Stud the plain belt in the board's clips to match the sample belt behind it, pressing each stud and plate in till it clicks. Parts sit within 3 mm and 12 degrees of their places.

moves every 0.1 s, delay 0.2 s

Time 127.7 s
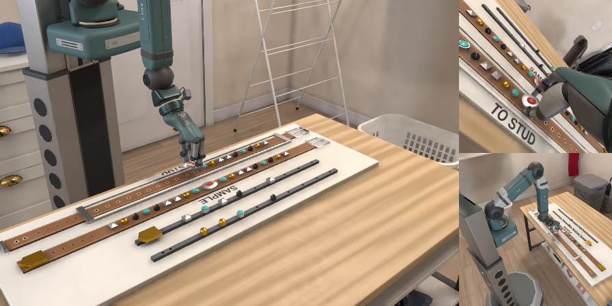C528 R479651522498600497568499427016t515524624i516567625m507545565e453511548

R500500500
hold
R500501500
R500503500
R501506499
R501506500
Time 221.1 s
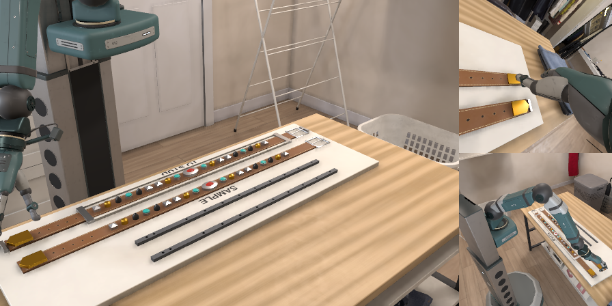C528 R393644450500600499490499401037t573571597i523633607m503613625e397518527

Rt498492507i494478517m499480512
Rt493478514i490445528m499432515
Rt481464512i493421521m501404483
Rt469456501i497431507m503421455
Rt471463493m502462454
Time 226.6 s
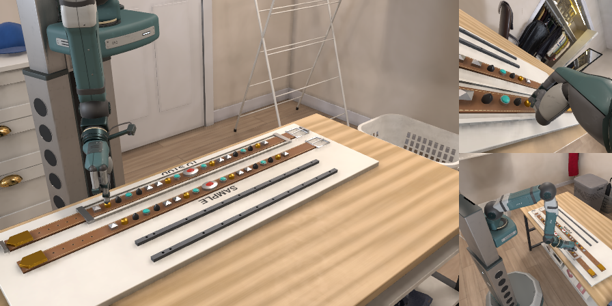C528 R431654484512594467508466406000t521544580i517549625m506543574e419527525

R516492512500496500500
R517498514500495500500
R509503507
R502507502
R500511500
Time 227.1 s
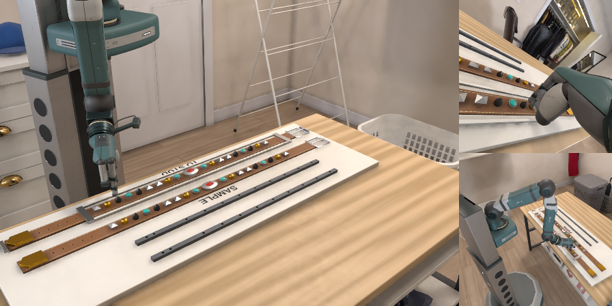C528 R436651488513594469512467406000t521544580i517548625m506543574e423523527

R500511500
R500509501
R500504500
R500496500
R505492504501498500500
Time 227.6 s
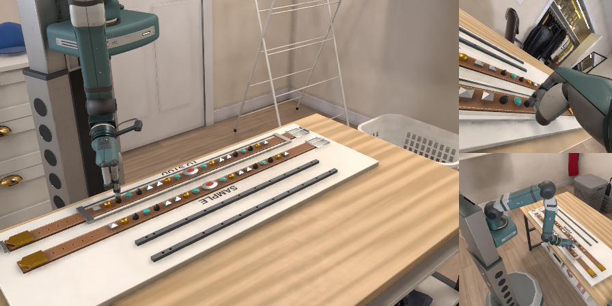C528 R437654488514594468512467407000t521544580i517548625m506543574e423526526

R515494513500496500500
R517498514500495500500
R510500507
hold
hold
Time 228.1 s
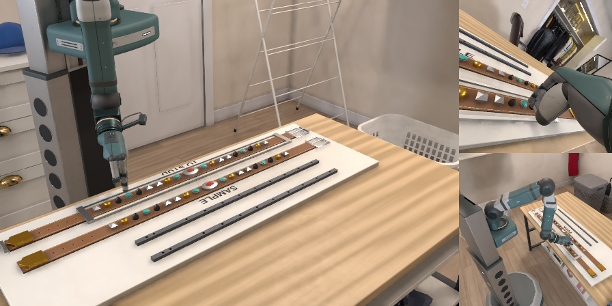C528 R442651493515594470517468407000t521544580i517548625m506543574e427523528

R500503500
R500507500
R500511500
R500513500
R500510501
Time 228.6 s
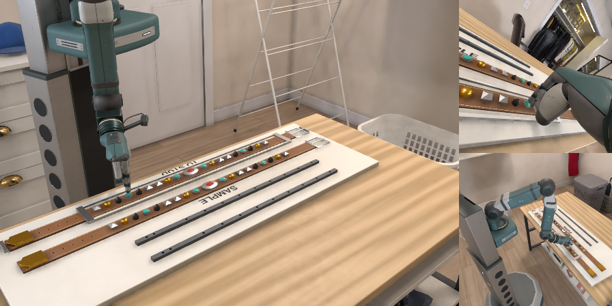C528 R442653493515594470517468407000t521544580i517548625m506543574e427525527

R500508501
R500499500
R502491501
R510490508500497500500i500499500
R518495515500495500500
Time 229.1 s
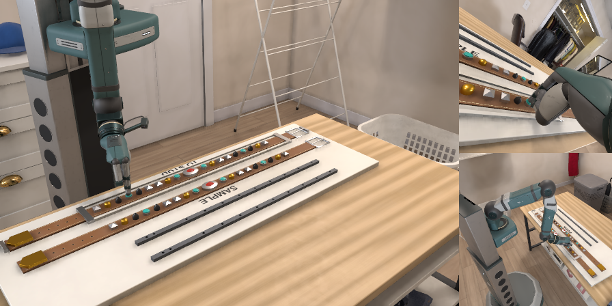C528 R442653493515594470517467407000t521544580i517548625m506543574e428525527

R514501511500496500500
R505504504
R501508501
R501512500
R501510500
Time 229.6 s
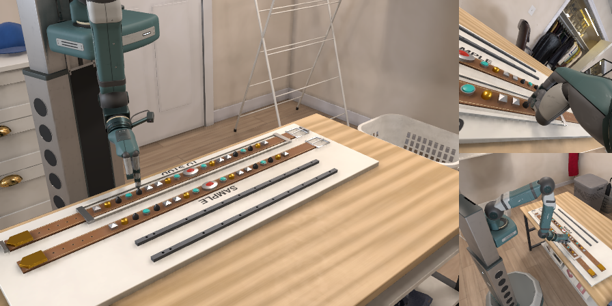C528 R447652497517594471522467408000t521544580i517547624m506543574e432525529

R500507500
R500500500i500502501
R502493502501499501500
R511493508500497500500
R518496514500495500500
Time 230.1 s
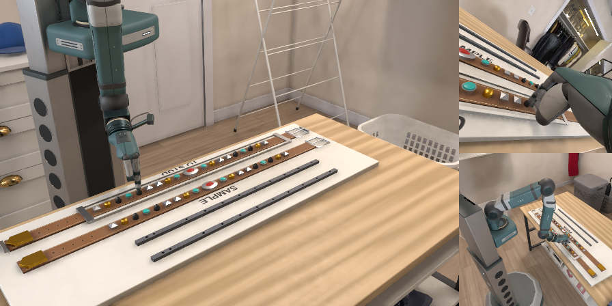C528 R447653497517594471522467408000t521544580i517547624m506543574e432526528

R513502511500496500500
R505506504i500499500
R501510500
R501512500
R500509501
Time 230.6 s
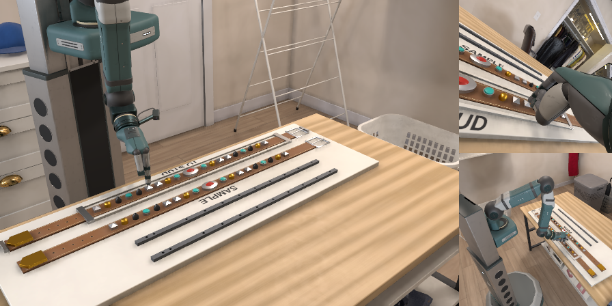C528 R453653501519594472528467410000t521544580i517548625m506543574e436527530

R500507501
R500499500
R501491502501499501500i499501500
R510491509501497501500
R518496514500494500500
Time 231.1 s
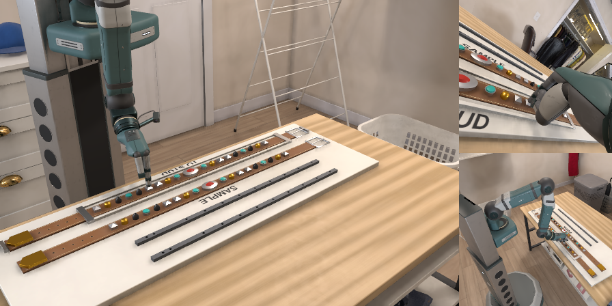C528 R453653502519594472528467410000t521544580i518547624m506543574e436525530

R514502511i500502501
R505506504i500502501
R501510500
R501512500
R500510501
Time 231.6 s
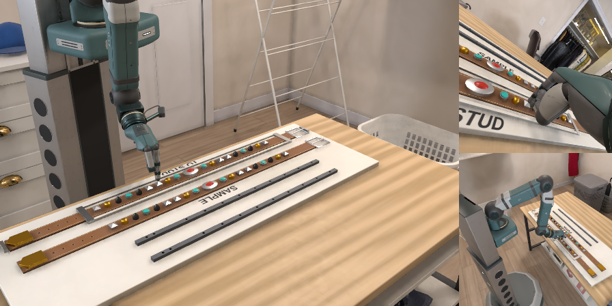C528 R458653506520594473533467411000t521544580i518547624m506543574e441527532

R500508500
R501500500i499501500
R502492501501499501500
R511491507500497500500
R518495515500494500500
